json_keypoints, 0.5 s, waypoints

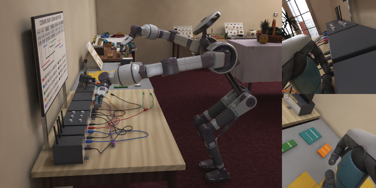R 779 -384 228, 0 -1 -100, 93 37 0, 4, tips 24 41 134, 26 76 136, 8 54 93. L 1010 521 36, 24 37 -90, 10 -93 -36, 0, tips 23 -43 133, 28 -68 136, 9 -56 78. Base. Camera 879 2300 702, -8 -95 -30, -100 9 0
{"right": {"points": [778.3, -383.1, 348.0, 767.4, -388.8, 228.1, 789.8, -379.9, 228.0], "thumb": [24.2, 40.7, 133.6], "index": [26.3, 76.3, 135.7], "middle": [8.5, 54.1, 92.6]}, "left": {"points": [981.2, 476.1, 143.7, 1010.8, 511.3, 32.4, 1008.8, 529.9, 39.6], "thumb": [22.7, -43.4, 132.5], "index": [27.9, -68.0, 136.1], "middle": [8.9, -56.4, 78.1]}, "base": [0.0, 0.0, 0.000]}

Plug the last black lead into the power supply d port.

{"right": {"points": [780.6, -382.8, 346.2, 769.2, -388.5, 226.3, 791.3, -379.7, 226.1], "thumb": [24.2, 40.8, 133.6], "index": [26.9, 76.4, 135.2], "middle": [8.5, 53.7, 92.0]}, "left": {"points": [988.7, 475.8, 141.7, 1018.6, 510.4, 30.3, 1016.9, 529.4, 37.6], "thumb": [27.1, -61.9, 122.6], "index": [31.2, -48.8, 123.8], "middle": [8.9, -56.3, 78.2]}, "base": [0.2, 0.0, 0.000]}
